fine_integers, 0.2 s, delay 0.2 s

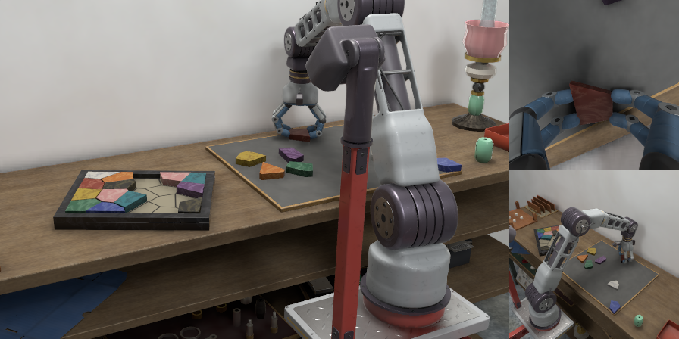R 895 -82 16, 1 0 -100, 50 87 1, 47, tips 18 -33 134, 18 30 130, -18 29 130, -18 -28 130. Camera -587 785 620, 83 -41 -38, -44 -90 1
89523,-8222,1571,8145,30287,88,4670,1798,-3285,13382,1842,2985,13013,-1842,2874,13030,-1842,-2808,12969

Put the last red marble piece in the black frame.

89335,-7961,3467,8411,30218,85,3196,1811,-2035,12962,1842,1342,12352,-1842,1130,12289,-1842,-1143,12285
